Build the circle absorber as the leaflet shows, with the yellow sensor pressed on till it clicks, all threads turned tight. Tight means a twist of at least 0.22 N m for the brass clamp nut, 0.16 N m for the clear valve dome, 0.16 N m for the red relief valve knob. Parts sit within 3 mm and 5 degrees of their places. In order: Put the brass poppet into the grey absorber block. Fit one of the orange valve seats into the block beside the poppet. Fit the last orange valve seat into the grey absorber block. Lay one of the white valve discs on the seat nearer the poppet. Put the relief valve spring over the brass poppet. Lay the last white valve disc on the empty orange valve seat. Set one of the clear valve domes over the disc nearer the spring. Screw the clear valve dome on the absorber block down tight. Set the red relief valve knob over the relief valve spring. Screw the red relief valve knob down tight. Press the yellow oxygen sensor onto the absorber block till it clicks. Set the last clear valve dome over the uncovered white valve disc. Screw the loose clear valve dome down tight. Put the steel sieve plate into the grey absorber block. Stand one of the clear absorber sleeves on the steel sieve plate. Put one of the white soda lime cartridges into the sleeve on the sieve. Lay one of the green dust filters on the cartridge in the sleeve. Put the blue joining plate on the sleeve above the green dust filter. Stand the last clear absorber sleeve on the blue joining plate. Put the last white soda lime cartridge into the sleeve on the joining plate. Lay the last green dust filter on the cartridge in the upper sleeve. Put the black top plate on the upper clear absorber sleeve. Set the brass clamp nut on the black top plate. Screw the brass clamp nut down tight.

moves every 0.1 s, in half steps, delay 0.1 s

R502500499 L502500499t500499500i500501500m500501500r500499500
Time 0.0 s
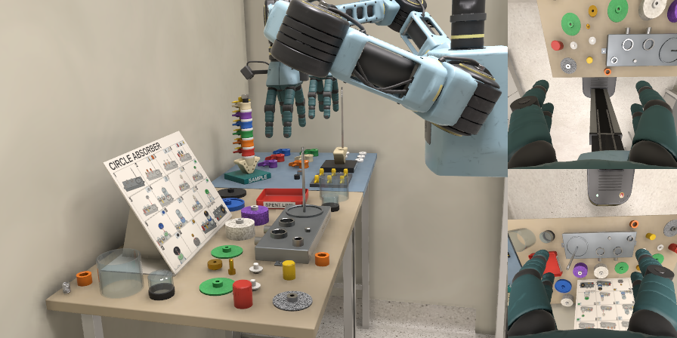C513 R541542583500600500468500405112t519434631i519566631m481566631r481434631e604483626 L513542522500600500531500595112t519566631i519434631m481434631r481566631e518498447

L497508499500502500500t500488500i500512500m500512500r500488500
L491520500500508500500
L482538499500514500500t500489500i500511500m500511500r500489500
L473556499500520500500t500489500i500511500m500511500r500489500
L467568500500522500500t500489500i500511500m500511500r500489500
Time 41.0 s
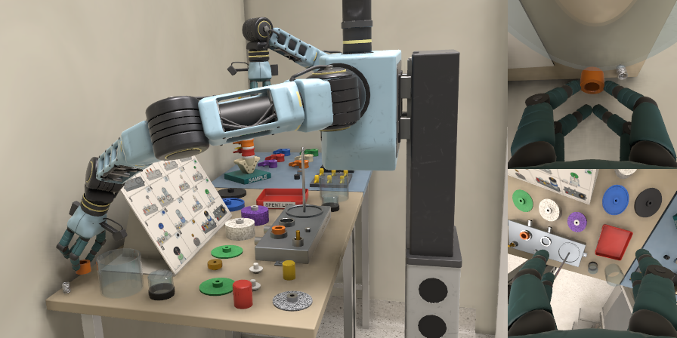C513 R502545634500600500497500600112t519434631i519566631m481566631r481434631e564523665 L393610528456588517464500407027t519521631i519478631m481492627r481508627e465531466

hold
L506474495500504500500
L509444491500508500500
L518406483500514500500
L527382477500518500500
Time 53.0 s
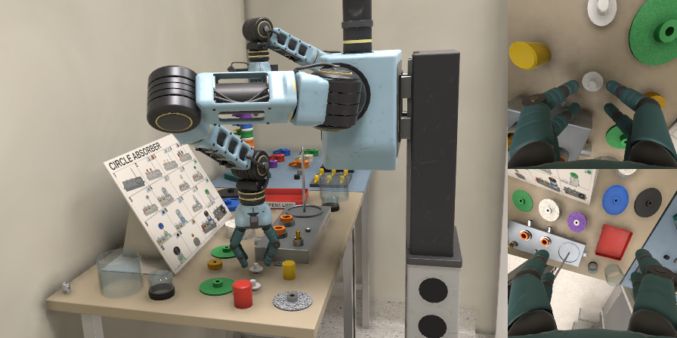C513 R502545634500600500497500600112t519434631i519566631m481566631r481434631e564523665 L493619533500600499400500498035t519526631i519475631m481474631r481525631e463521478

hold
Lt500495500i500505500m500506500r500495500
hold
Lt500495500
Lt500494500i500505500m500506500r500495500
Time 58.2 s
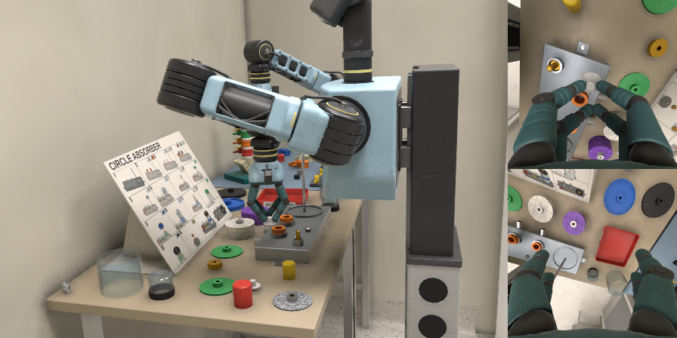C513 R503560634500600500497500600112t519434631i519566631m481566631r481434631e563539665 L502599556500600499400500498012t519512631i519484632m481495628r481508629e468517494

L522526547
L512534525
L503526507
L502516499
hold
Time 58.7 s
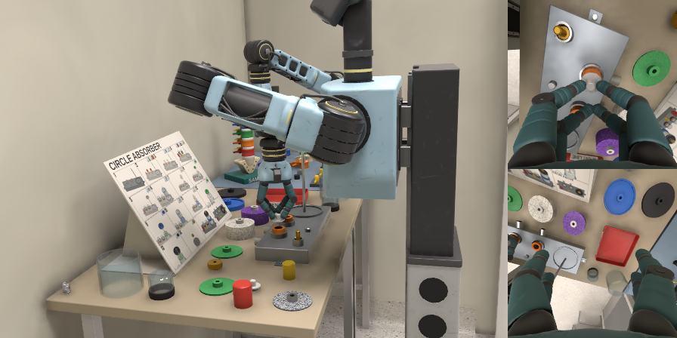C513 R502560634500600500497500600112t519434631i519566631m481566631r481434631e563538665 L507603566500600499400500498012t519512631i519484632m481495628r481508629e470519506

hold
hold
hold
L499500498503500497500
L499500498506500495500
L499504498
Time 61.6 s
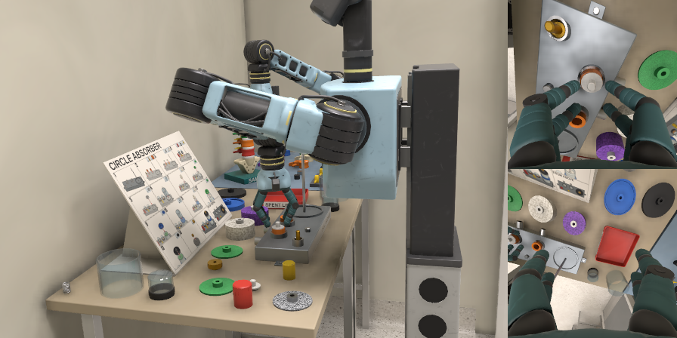C513 R503560634500600500497500600112t519434631i519566631m481566631r481434631e564538665 L507606566503600502400503498032t519524631i519476631m481476631r481524631e469522505

L501408484501490502500
L503386468501480502500
L497374451501472502500
L489372439502470499500
L478376429500468500500
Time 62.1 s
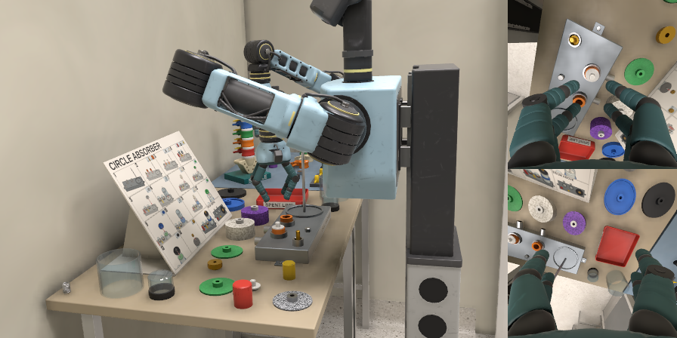C513 R503560634500600500497500600112t519434631i519566631m481566631r481434631e564538665 L507587561502600503401502487034t519525631i519475631m481475631r481525631e469513497

L467382423500468500500
L451392419500468500500
L439402416500468500500
L423414414500468500500
L410426414499468503500
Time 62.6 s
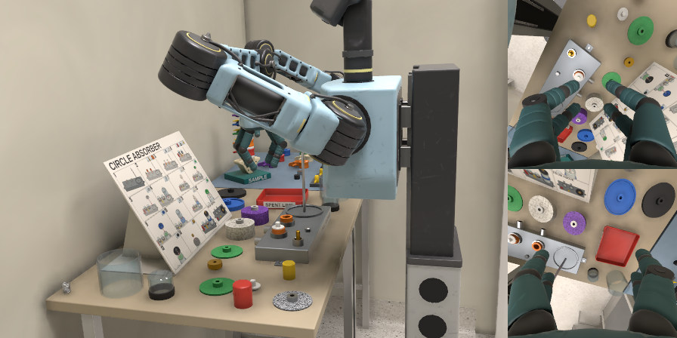C513 R503560634500600500497500600112t519434631i519566631m481566631r481434631e564538665 L496562544501600505407503463034t519525631i519475631m481475631r481525631e473507468

L397442415499468503500
L388454420499466503500
L381466423499466503500
L378476426499466503500e521524446
L374486428499468503500e516522459
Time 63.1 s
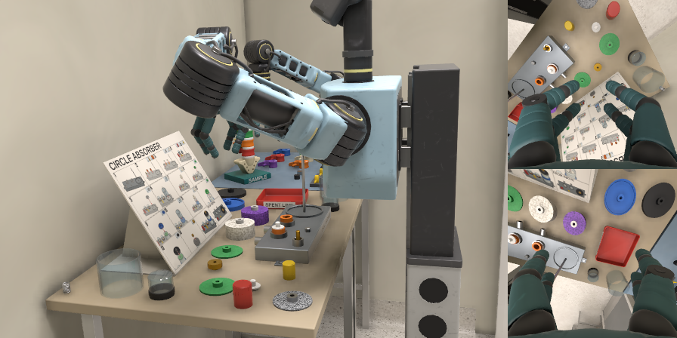C513 R503560634500600500497500600112t519434631i519566631m481566631r481434631e564539665 L472552529499600506418503442034t519525631i519475631m481475631r481525631e478512450

L371494432499468503500
L369504435499468503500
L367514440499466503500
L367524445500466504500
L366534449500466504500
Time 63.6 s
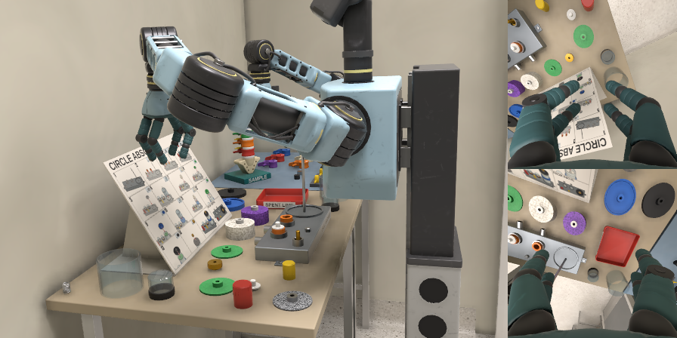C513 R503560633500600500497500600112t519434631i519566631m481566631r481434631e564539665 L448552517497600506432503427034t519525631i519475631m481475631r481525631e479516446

L369546455498466505500
L371556460498466505500
L378570470498468505500e472516535
L384584479500468504500
L394598490500468504500
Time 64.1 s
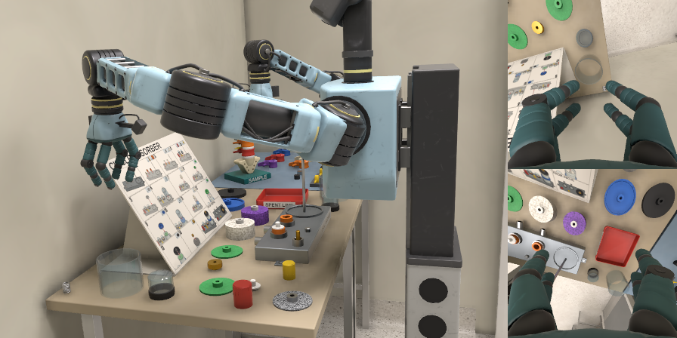C513 R502560633500600500497500600112t519434631i519566631m481566631r481434631e564539665 L419565509495600505452502412034t519525631i519475631m481475631r481525631e474521452

L404608498500466504500
L415618506498466505500
L424624513498468505500
L436630519498468505500
L447632523500468504500
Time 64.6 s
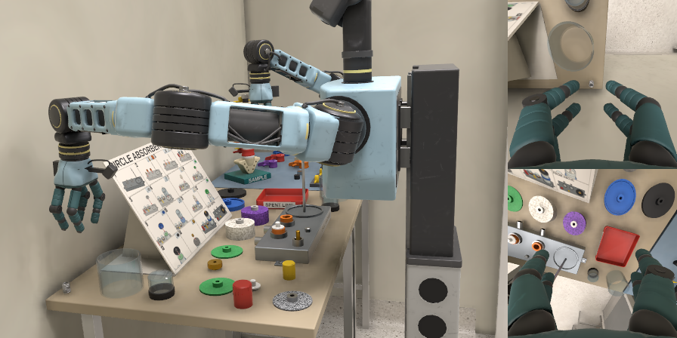C513 R502560633500600500497500600112t519434631i519566631m481566631r481434631e564539665 L402586511493600503472501404034t519525631i519475631m481475631r481525631e468527461

L460624523500470504500
L470610521500474504500
L481588516500480504500
L489568510500484504500
L498542505
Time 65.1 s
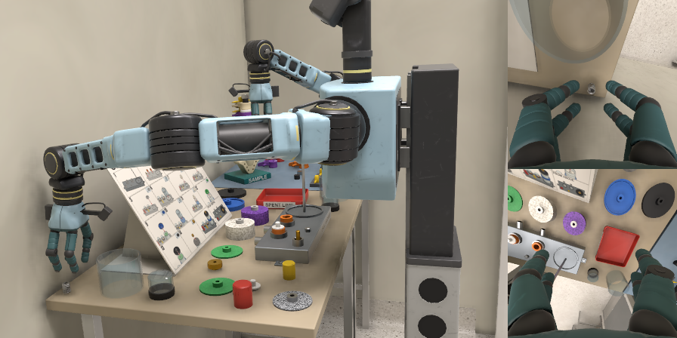C513 R502560634500600500497500600112t519434631i519566631m481566631r481434631e564539665 L394608515491600501490500400034t519525631i519475631m481475631r481525631e464538473

L501520502
hold
hold
hold
L503510497
L503522497
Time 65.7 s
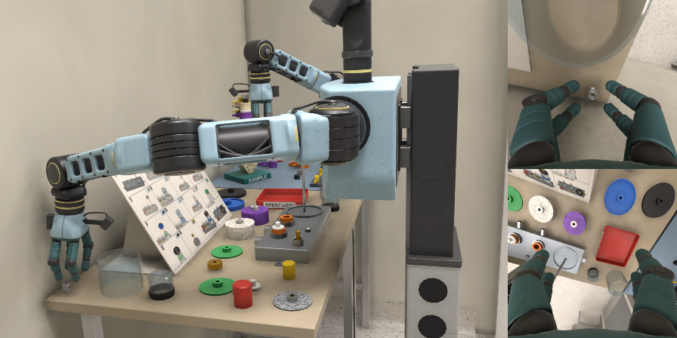C513 R503560634500600500497500600112t519434631i519566631m481566631r481434631e564539665 L394613516490599501493500400034t519525631i519475631m481475631r481525631e463541475

L503534497
L504538498
L504536498
L504528498
hold
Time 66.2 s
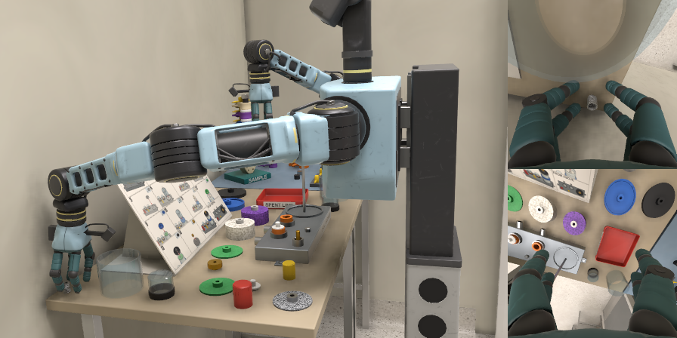C513 R502560634500600500497500600112t519434631i519566631m481566631r481434631e564539665 L394620516490599501493500400034t519525631i519475631m481475631r481525631e463545476

hold
hold
Lt500495500i500504500m500504500r500495500
hold
Lt500495500i500504500
Lt500495500i500504500m500504500r500495500
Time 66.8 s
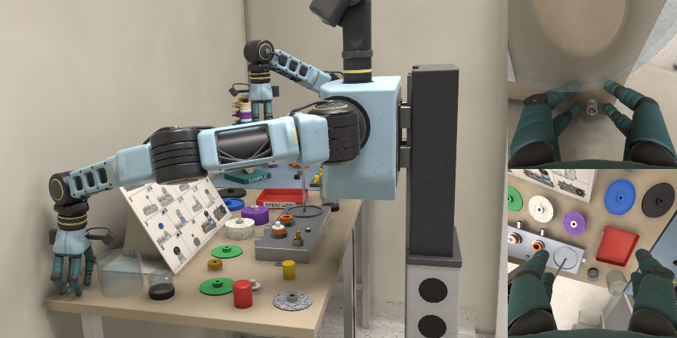C513 R503560634500600500497500600112t519434631i519566631m481566631r481434631e564539665 L394621516490599501493500400028t519522631i519477631m481477631r481522631e463545477

Lt500495500i500504500m500504500r500495500
Lt500495500i500504500
Lt500495500i500504500m500504500r500495500
Lt500495500i500504500m500504500r500495500
Lt500495500i500504500r500495500
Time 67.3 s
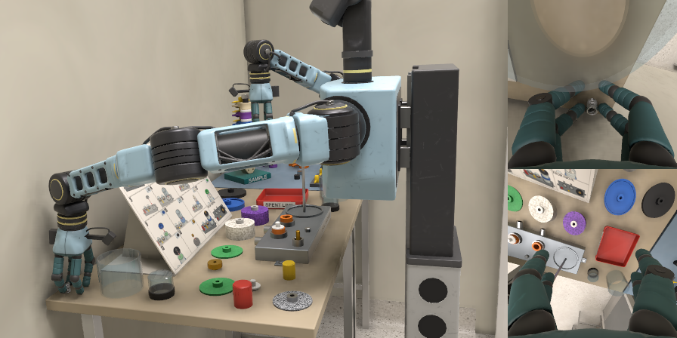C513 R503560634500600500497500600112t519434631i519566631m481566631r481434631e564539665 L394621516490599501493500400016t519515631i519483631m481482631r481516631e463545476

Lt500495500i500504500m500504500r500495500
Lt500495500i500504500m500499500r500501500
Lt500495500i500504500
Lt500495500i500499500r500501499
Lt500498499i500503499m500506499r500492498
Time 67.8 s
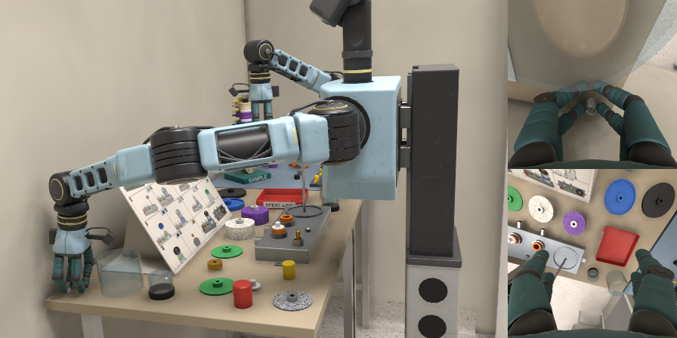C513 R503560634500600500497500600112t519434631i519566631m481566631r481434631e564539665 L394621516490599501493500400003t519508631i519488631m481483631r481514632e463545476

Lt500498499i500504499m500508499r500491498
Lm500508498
Li500503499m500507498
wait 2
L502498499
L502494499
L502490499
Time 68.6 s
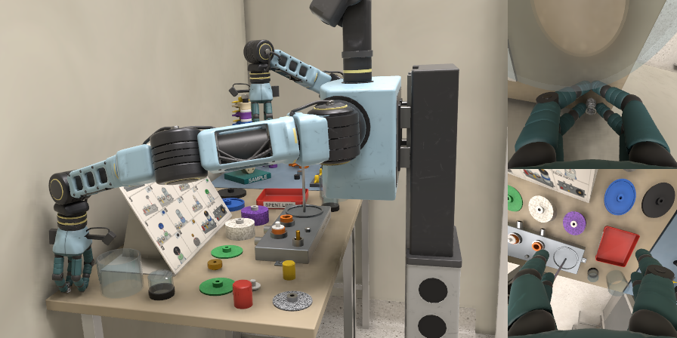C513 R503560634500600500497500600112t519434631i519566631m481566631r481434631e564539665 L394621516490599501493500400000t519505630i519491630m481484631r481512632e463545477

L501484497
L501478497
L504474498
L504474498
L504474498
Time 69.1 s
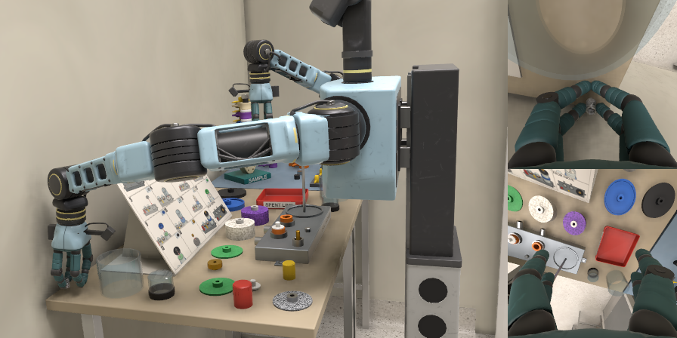C513 R502560634500600500497500600112t519434631i519566631m481566631r481434631e564539665 L394618516490599501493500400000t519505630i519491630m481484631r481512632e463544476

L501478497
L502484499
hold
hold
hold
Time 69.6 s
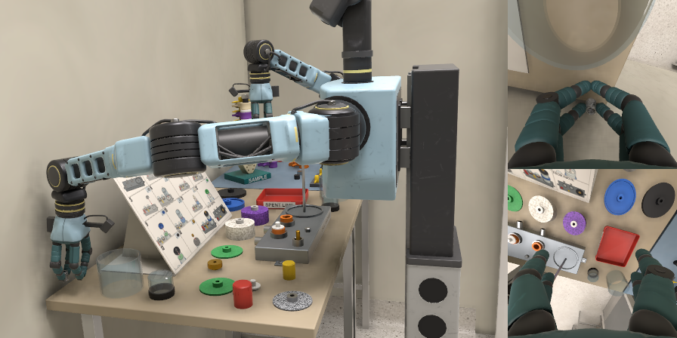C513 R503560634500600500497500600112t519434631i519566631m481566631r481434631e564539665 L394614515490599501493500400000t519505630i519491630m481484631r481512632e463542475

hold
hold
L504498498
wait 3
L506478499500508500500
L509456500500518500500
L519428502500532500500
L526410503500540500500e507452472
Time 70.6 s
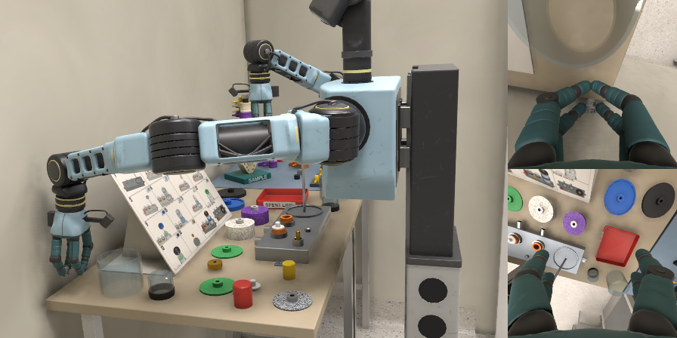C513 R502560634500600500497500600112t519434631i519566631m481566631r481434631e564539665 L395608516490599501485500401000t519505630i519491630m481484631r481512632e464539473

L534398506500546500500
L538394507500548500500
L545396508502550499500
L549398510502550499500
L553400511499550498500
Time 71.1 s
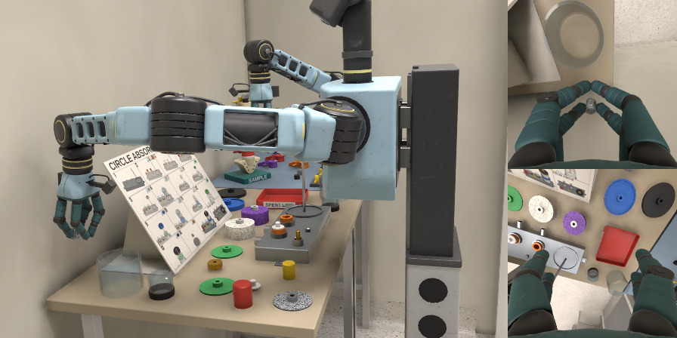C513 R503560634500600500497500600112t519434631i519566631m481566631r481434631e564539665 L402589517490599505456500410000t519505630i519491630m481484631r481512632e466530466

L558402511499550498500
L563406513499550498500
L568408515500550500500
L574414517500550500500
L578418517499550498500
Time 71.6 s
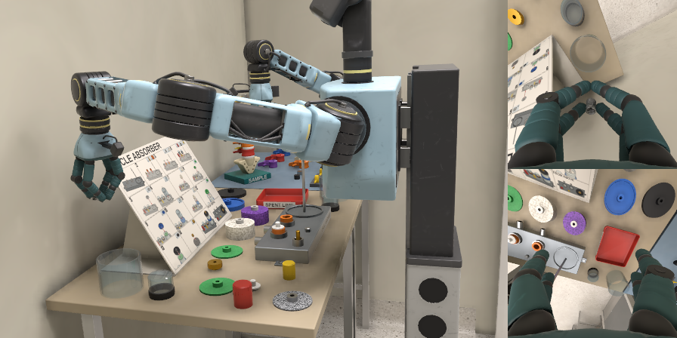C513 R502560634500600500497500600112t519434631i519566631m481566631r481434631e564539665 L414569520492599508427500432000t519505630i519491630m481484631r481512632e469523460

L584426519499550498500
L589434521501550497500
L596444522501550497500
L601452524501550497500e514480487
L604462525499550498500e513480490
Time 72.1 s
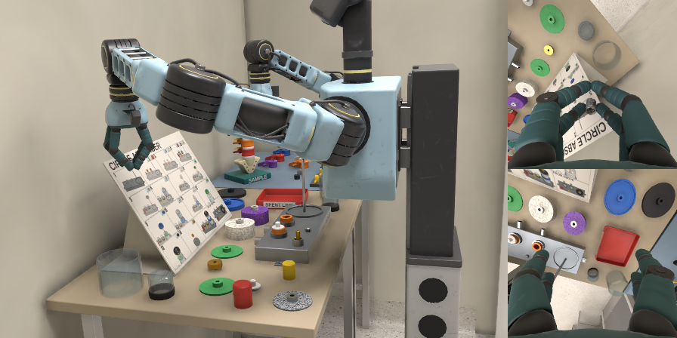C513 R502560634500600500497500600112t519434631i519566631m481566631r481434631e564539665 L432555524495599510408500461000t519505630i519491630m481484631r481512632e473518455

L607468526499550498500
L608476525499550498500
L608486525501550497500
L611494526501550497500
L611502526501550497500
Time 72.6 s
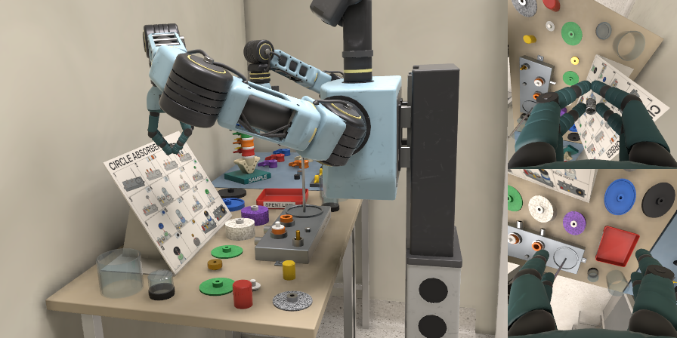C513 R503560634500600500497500600112t519434631i519566631m481566631r481434631e564539665 L456550530499599511400500500000t519505630i519491630m481484631r481512632e475515453

L611510526499550498500
L609518527501550497500
L607528526501550497500e494496516
L604536525501550497500
L601544524501550497500
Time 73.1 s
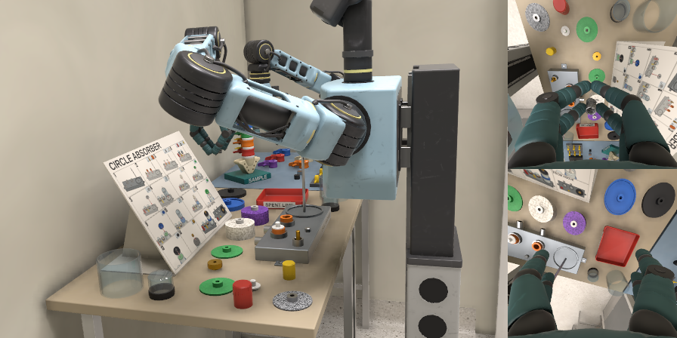C513 R503560634500600500497500600112t519434631i519566631m481566631r481434631e564539665 L478554536503599510406500535000t519505630i519491630m481484631r481512632e475514455

L599552523501550497500
L593560521501550497500
L589568521501550497500
L582576519501550497500
L576582518502550499500
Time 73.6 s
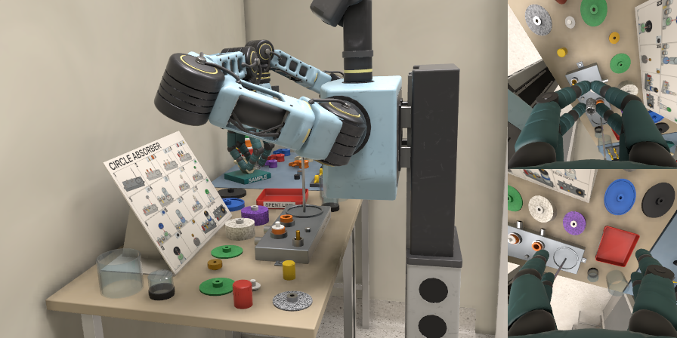C513 R503560634500600500497500600112t519434631i519566631m481566631r481434631e564539665 L495565540507599508422500563000t519505630i519491630m481484631r481512632e472515461

L571586516502550499500
L567590515502550499500e477524559
L561594514501550497500
L554596512502550499500
L544590508502546499500
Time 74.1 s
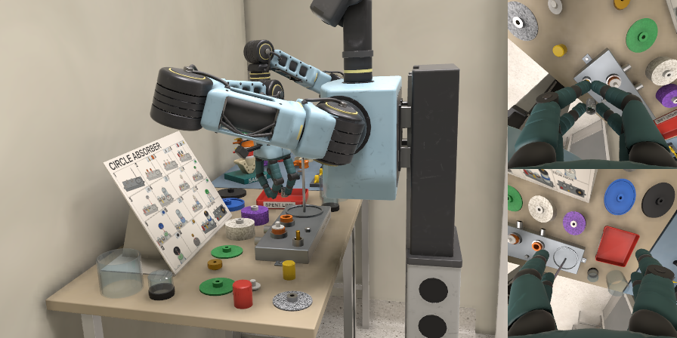C513 R503560634500600500497500600112t519434631i519566631m481566631r481434631e563539665 L510586543509599505452500588000t519505630i519491630m481484631r481512632e466521475

L533582505502540499500
L521566502502528499500
L513552499500518500500
L506532499500510500500
hold
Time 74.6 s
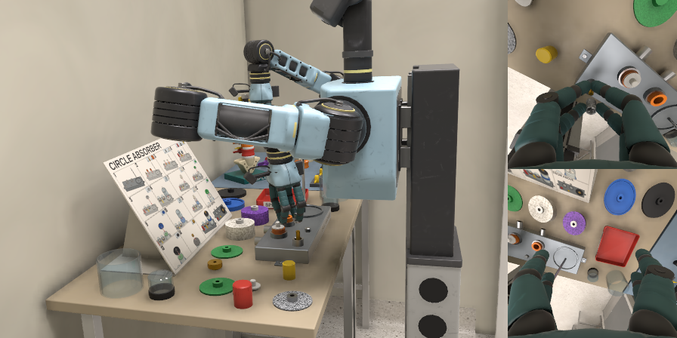C513 R503560634500600500497500600112t519434631i519566631m481566631r481434631e564539665 L514599544511599503471500596000t519505630i519491630m481484631r481512632e464528483

hold
L501500497
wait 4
L499500498
hold
hold
hold
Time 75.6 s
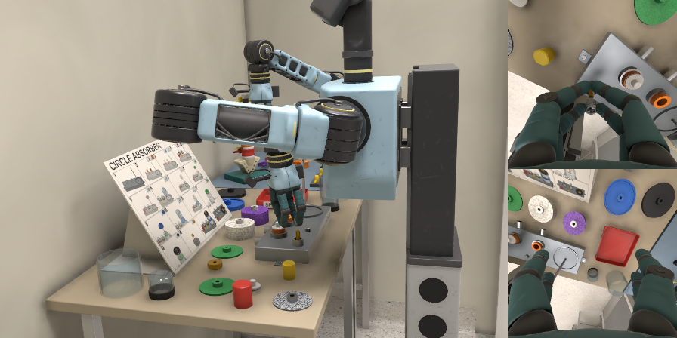C513 R503560634500600500497500600112t519434631i519566631m481566631r481434631e564539665 L514600544511599503472500596000t519505630i519491630m481484631r481512632e464528483

hold
L502500495503500501500
hold
L502506495503500503500
L502510495503500501500
L503512497
L501514497
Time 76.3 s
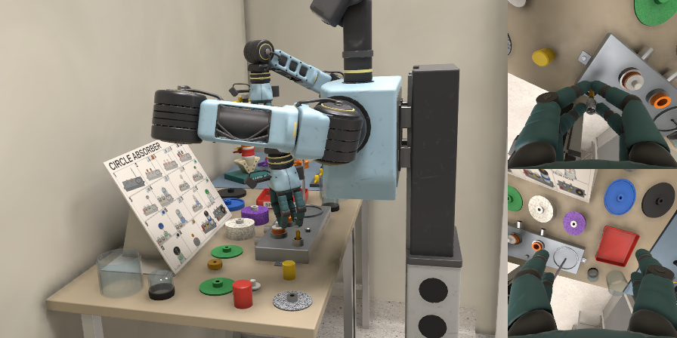C513 R503560634500600500497500600112t519434631i519566631m481566631r481434631e564539665 L514601544510599504472499596000t519505630i519491630m481484631r481512632e464529482

L502514499
L502514499
L501514497
L501514497
L501514497
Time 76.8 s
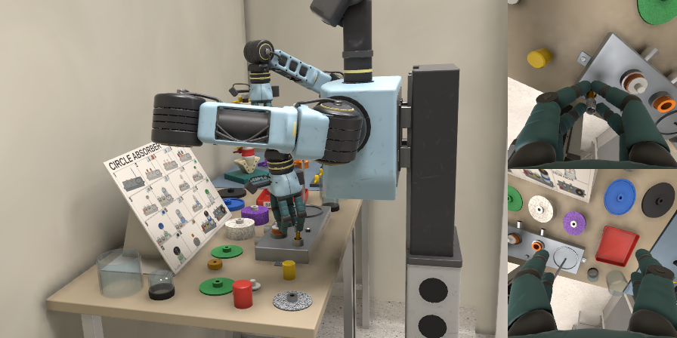C513 R503560634500600500497500600112t519434631i519566631m481566631r481434631e564539665 L514604544510599504472499596000t519505630i519491630m481484631r481512632e463531483

L501512497
L501512497
L501514497
L502514499
L502514499
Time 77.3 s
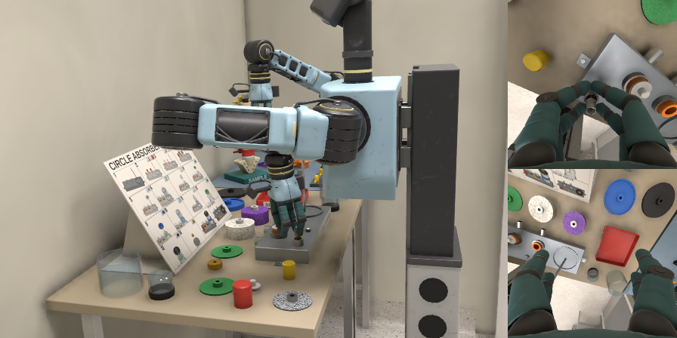C513 R503560634500600500497500600112t519434631i519566631m481566631r481434631e564539665 L514607544510599504472499596000t519505630i519491630m481484631r481512632e463532483

L502510499
L501508497
L501506497
hold
L501504497
